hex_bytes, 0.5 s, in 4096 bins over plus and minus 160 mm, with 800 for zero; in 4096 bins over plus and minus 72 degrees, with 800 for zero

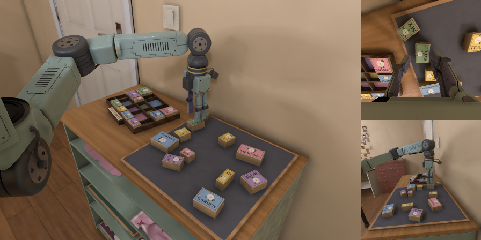R 52 424 722, -1 100 0, 53 0 -85, 49. Base. Camera 494, 0 53 84, 100 0 0

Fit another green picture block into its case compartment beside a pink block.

8148278237F880781596E800800800
